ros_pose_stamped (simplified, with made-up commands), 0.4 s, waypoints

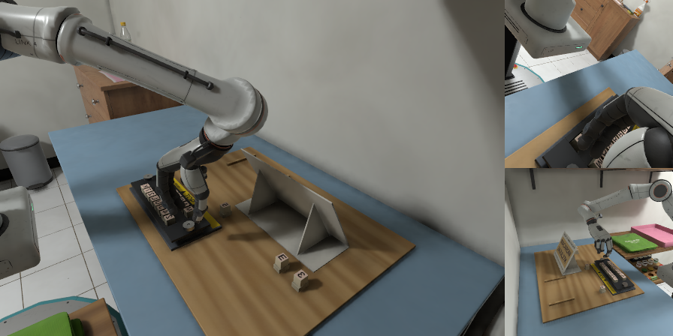R 491 -279 92, -1 0 -100, -36 93 0, 43, tips 21 34 177, 34 98 178, 9 98 178, -14 58 94, -31 56 84. Base. Camera 295 -808 511, 51 71 -49, 82 -58 0
pose: {position: {x: 0.4910, y: -0.2788, z: 0.0920}, orientation: {x: 0.181, y: -0.983, z: -0.001, w: 0.003}}
gripper: {position: 0.0426}
thumb: {thumb_x: 0.0214, thumb_y: 0.0343, thumb_z: 0.1767}
index: {index_x: 0.0339, index_y: 0.0982, index_z: 0.1779}
middle: {middle_x: 0.0088, middle_y: 0.0983, middle_z: 0.1781}
ring: {ring_x: -0.0138, ring_y: 0.0576, ring_z: 0.0935}
little: {little_x: -0.0306, little_y: 0.0558, little_z: 0.0845}
base: {forward: 0.0000, left: 0.0000, turn_left: 0.000}

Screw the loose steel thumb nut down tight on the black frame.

pose: {position: {x: 0.4912, y: -0.2784, z: 0.0912}, orientation: {x: 0.181, y: -0.983, z: -0.002, w: 0.005}}
gripper: {position: 0.0498}
thumb: {thumb_x: 0.0209, thumb_y: 0.0218, thumb_z: 0.1787}
index: {index_x: 0.0314, index_y: 0.1139, index_z: 0.1809}
middle: {middle_x: 0.0078, middle_y: 0.0833, middle_z: 0.1665}
ring: {ring_x: -0.0138, ring_y: 0.0576, ring_z: 0.0936}
little: {little_x: -0.0301, little_y: 0.0559, little_z: 0.0839}
